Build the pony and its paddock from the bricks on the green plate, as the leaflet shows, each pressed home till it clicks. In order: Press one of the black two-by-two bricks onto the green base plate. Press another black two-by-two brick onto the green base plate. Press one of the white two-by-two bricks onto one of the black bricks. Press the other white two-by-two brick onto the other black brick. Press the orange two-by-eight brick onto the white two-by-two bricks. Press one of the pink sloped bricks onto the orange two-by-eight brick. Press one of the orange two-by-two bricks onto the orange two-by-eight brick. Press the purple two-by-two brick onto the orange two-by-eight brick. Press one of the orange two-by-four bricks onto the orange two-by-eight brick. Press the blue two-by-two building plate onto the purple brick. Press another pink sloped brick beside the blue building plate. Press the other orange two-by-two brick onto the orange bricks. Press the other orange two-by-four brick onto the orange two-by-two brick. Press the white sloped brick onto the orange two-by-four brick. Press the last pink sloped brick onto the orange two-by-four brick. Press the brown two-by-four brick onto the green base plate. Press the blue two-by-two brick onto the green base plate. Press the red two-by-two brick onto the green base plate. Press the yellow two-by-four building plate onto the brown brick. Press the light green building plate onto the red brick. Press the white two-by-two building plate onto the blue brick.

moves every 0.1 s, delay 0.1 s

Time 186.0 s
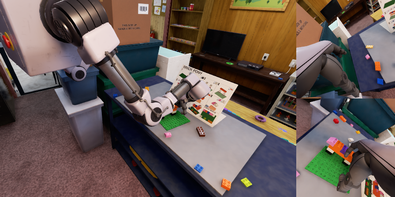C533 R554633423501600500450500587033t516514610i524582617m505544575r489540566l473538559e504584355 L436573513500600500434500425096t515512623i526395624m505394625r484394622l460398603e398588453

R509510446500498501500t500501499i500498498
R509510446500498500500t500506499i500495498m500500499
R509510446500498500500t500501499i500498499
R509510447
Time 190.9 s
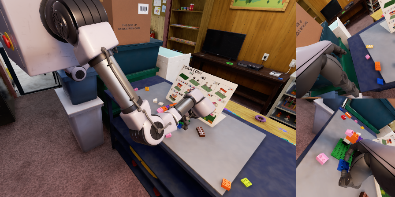C533 R552640405500600500456500590015t516525608i523565610m505544571r489540563l473538557e502584336 L436573513500600500434500425096t515512623i526395624m505394625r484394622l460398603e398588453

R487487552500503500500
R487486553500503500500
R487487551500504500500
R488489544500504500500
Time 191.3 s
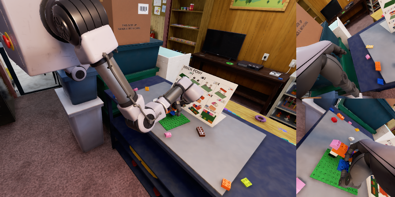C533 R546635427500600500461500592015t516525608i523565610m505544571r489540563l473538557e496589356 L436573513500600500434500425096t515512623i526395624m505394625r484394622l460398603e398588453

R490494535
R495501521500501500500
R497506511
R499506504
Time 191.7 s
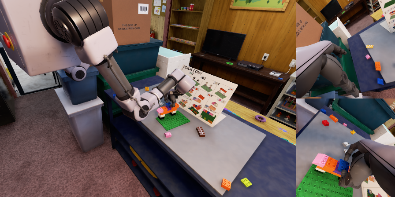C533 R541632442499600500465500594015t516525608i523565610m505544571r489540563l473538557e491588370 L436573513500600500434500425096t515512623i526395624m505394625r484394622l460398603e398588453

hold
hold
R500500499
hold
hold
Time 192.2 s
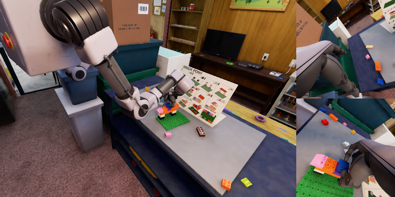C533 R541634443499600500465500594015t516525608i523565610m505544571r489540563l473538557e491588371 L436573513500600500434500425096t515512623i526395624m505394625r484394622l460398603e398588453

hold
R501500499
hold
R500500500
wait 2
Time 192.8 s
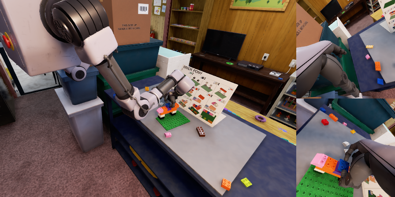C533 R541634443499600500465500594015t516525608i523565610m505544571r489540563l473538557e491588371 L436573513500600500434500425096t515512623i526395624m505394625r484394622l460398603e398588453

R500503500500501499500
R500506500
R499506500500501499500
R500504500
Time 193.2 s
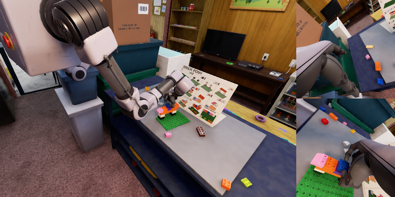C533 R541635443500600500466500594015t516525608i523565610m505544571r489540563l473538557e490588371 L436573513500600500434500425096t515512623i526395624m505394625r484394622l460398603e398588453

R500502501
hold
hold
R498501499
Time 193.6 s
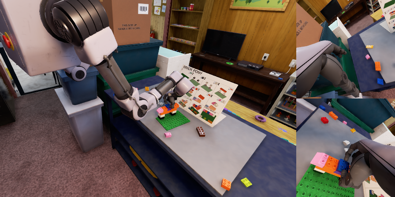C533 R541636443501600500466500594015t516525608i523565609m505544571r489540563l473538557e490589371 L436573513500600500434500425096t515512623i526395624m505394625r484394622l460398603e398588453

R499502498
R501502498
R502502499
R502502501
